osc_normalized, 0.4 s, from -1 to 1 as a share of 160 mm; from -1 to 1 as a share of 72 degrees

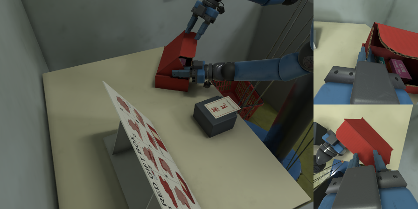R 422 -26 1003, 38 35 -86, 81 -58 12, 45. L 470 107 893, 99 3 -14, 4 -100 2, 6. Base. Camera 378 922 1537, 14 -68 -72, -98 -21 0

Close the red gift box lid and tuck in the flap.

[0.116, 0.200, 0.025, -0.060, 0.030, 0.403, 0.04, 0.000, 0.000, 0.000, 0.000, 0.000, 0.000, 0.92, 0.000, 0.000, 0.000]
